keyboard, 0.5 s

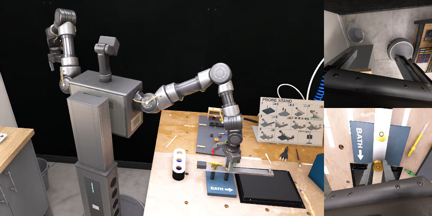R 374 963 1018, 0 100 0, -23 0 97, 26. L -714 738 1724, 0 100 0, 92 0 -39, 110. Base. Camera 1083, 1 51 86, 100 -2 0

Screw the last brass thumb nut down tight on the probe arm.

R> z11
